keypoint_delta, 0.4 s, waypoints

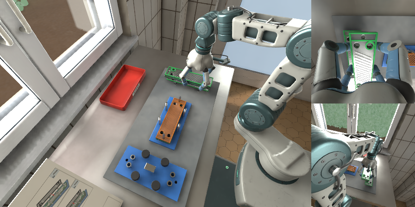R 174 567 544, 0 100 0, -93 0 -37, 83, tips 0 -51 157, 52 0 157, 0 52 157, -51 0 157. Base. Camera 1570, -1 81 59, 100 2 0

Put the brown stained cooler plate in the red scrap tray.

R513530532485501495512500506t500516497i473500493m501474493r526500493 B500500500
